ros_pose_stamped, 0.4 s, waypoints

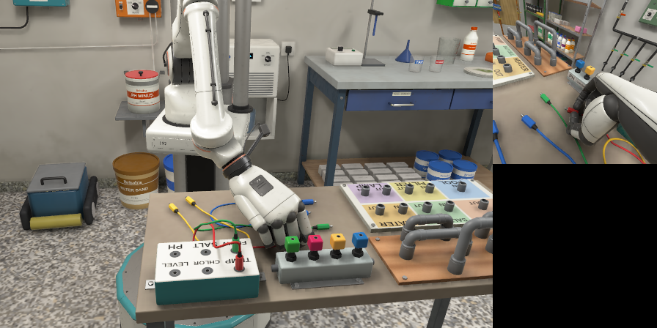R 585 339 -1, -15 32 -94, 75 65 10, 0, tips 25 52 154, 26 79 156, 9 62 94, -14 58 84, -30 58 76. Base. Camera 1348 288 547, -90 -7 -43, -9 100 3
pose: {position: {x: 0.5852, y: 0.3389, z: -0.0011}, orientation: {x: -0.403, y: -0.898, z: -0.115, w: 0.136}}
gripper: {position: 0.0000}
thumb: {thumb_x: 0.0247, thumb_y: 0.0521, thumb_z: 0.1539}
index: {index_x: 0.0260, index_y: 0.0794, index_z: 0.1558}
middle: {middle_x: 0.0092, middle_y: 0.0618, middle_z: 0.0939}
ring: {ring_x: -0.0137, ring_y: 0.0577, ring_z: 0.0842}
little: {little_x: -0.0302, little_y: 0.0576, little_z: 0.0758}
base: {forward: 0.0000, left: 0.0000, turn_left: 0.000}

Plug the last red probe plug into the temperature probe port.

pose: {position: {x: 0.5842, y: 0.3384, z: -0.0002}, orientation: {x: -0.403, y: -0.898, z: -0.116, w: 0.137}}
thumb: {thumb_x: 0.0266, thumb_y: 0.0700, thumb_z: 0.1458}
index: {index_x: 0.0290, index_y: 0.0624, index_z: 0.1468}
middle: {middle_x: 0.0092, middle_y: 0.0641, middle_z: 0.0892}
ring: {ring_x: -0.0147, ring_y: 0.0602, ring_z: 0.0797}
little: {little_x: -0.0304, little_y: 0.0592, little_z: 0.0718}
base: {forward: 0.0000, left: -0.0001, turn_left: 0.000}
